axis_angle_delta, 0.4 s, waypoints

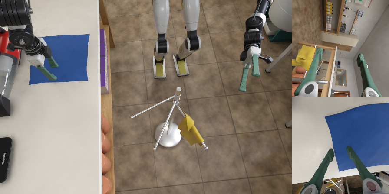R 522 -638 929, 1 0 -100, -100 4 -1, 46. L 635 202 859, 93 -36 3, -2 5 100, 124. Camera 1048 -262 1744, -40 1 -91, 10 99 -3

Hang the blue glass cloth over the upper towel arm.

right position: 0.2 0.3 -3.2; rotation: -0.18 0.86 0.48 0.7
left position: 0.0 0.0 0.0
